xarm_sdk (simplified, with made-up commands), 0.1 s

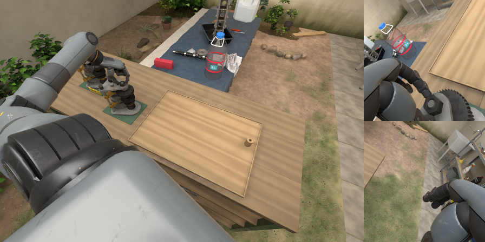R 487 -380 331, 0 0 -100, 100 0 0, 96, tips 17 -13 122, 29 106 123, 6 107 125, -18 107 121. L 352 689 208, 0 -1 -100, -97 26 0, 13, tips 13 -26 124, 25 -67 124, 6 -45 64, -13 -42 57. Base. Head 43 54. Camera 104 51 720, 43 40 -81, 68 -73 0
right.set_servo_cartesian([486.7, -379.5, 331.5, -180.0, 0.0, 90.1])
right.set_gripper_position(850)
right.move_thumb(16.8, -12.7, 121.9)
right.move_index(29.1, 106.0, 123.5)
right.move_middle(5.6, 107.0, 124.6)
right.move_ring(-18.0, 106.8, 121.1)
left.set_servo_cartesian([352.0, 688.8, 208.0, 180.0, -0.4, -105.2])
left.set_gripper_position(119)
left.move_thumb(13.4, -25.6, 123.6)
left.move_index(25.3, -66.5, 124.4)
left.move_middle(5.6, -44.6, 64.4)
left.move_ring(-13.5, -42.0, 57.5)
base.move(0.0, 0.0, 0.0)
head.move(43.1, 53.9)

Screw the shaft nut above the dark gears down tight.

right.set_servo_cartesian([486.5, -380.3, 331.4, -180.0, 0.0, 90.1])
left.set_servo_cartesian([349.8, 688.8, 209.0, 180.4, -0.1, -79.8])
left.set_gripper_position(183)
left.move_thumb(16.4, -20.0, 123.6)
left.move_index(25.8, -70.1, 125.0)
left.move_middle(5.6, -44.5, 70.7)
left.move_ring(-13.4, -40.9, 62.7)
